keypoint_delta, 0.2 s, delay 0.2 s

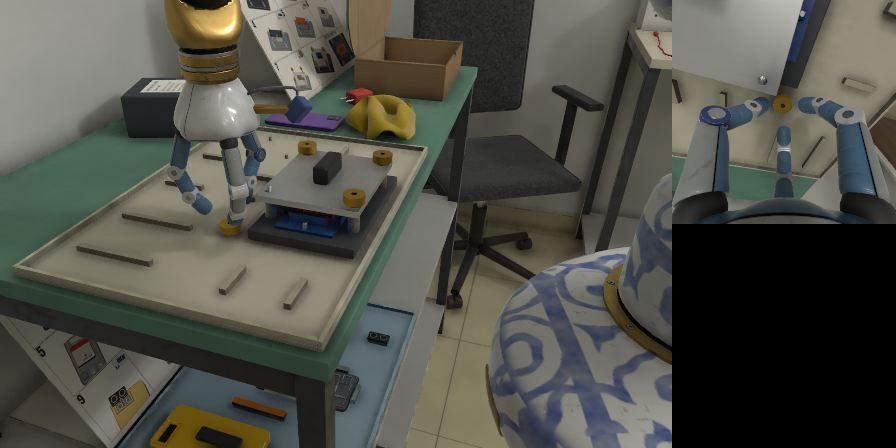R -129 300 561, 0 100 1, -55 1 -83, 38, tips 0 -27 146, 23 14 146, -23 13 146. Base. Camera 1208, 0 51 86, 100 1 0

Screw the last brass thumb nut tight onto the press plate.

R502526500495500490504500505t500505500i496498500m504498500 B500500500
